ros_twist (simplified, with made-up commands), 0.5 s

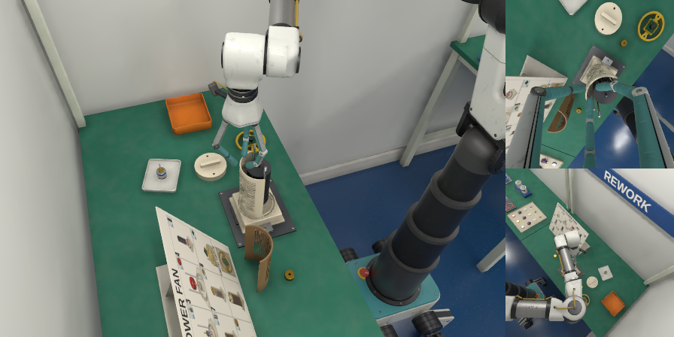R 525 -166 246, 0 0 -100, -100 -5 0, 24, tips 0 -17 199, 17 10 198, -16 10 199. Base. Camera 701 428 979, -20 -60 -78, -96 29 3

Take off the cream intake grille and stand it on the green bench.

twist: {linear: {x: 0.005, y: -0.001, z: -0.051}, angular: {x: 0.00, y: 0.00, z: 0.00}}
gripper: {position: 0.024}
thumb: {thumb_x: 0.000, thumb_y: -0.014, thumb_z: 0.005}
index: {index_x: 0.011, index_y: 0.007, index_z: 0.007}
middle: {middle_x: -0.014, middle_y: 0.008, middle_z: 0.007}
cmd_vel: {linear: {x: 0.000, y: 0.000}, angular: {z: 0.000}}
